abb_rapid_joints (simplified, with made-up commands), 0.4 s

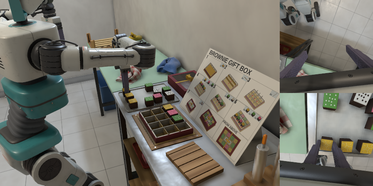R joints 80 32 -88 100 -98 88 101, 450 -117 41, 0 0 -100, -54 -84 0, 38. L joints 104 70 -76 125 -70 108 -120, 330 290 237, 0 0 -100, 0 100 0, 128. Torso joints 335. Base. Camera -307 -999 620, 62 64 -47, 69 -72 -8
T_ROB_R: MoveAbsJ [80.3,32.1,-88.4,100.0,-98.5,87.8,101.0], v10, fine, tool0;
T_ROB_R: g_MoveTo 38.2;
T_ROB_L: MoveAbsJ [103.7,69.7,-76.2,125.4,-69.7,108.5,-120.3], v10, fine, tool0;
T_ROB_L: g_MoveTo 128.0;
Set_torso [334.8];
Set_base [0.0,0.0,0.0];

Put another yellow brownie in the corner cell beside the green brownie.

T_ROB_R: g_MoveTo 32.4;
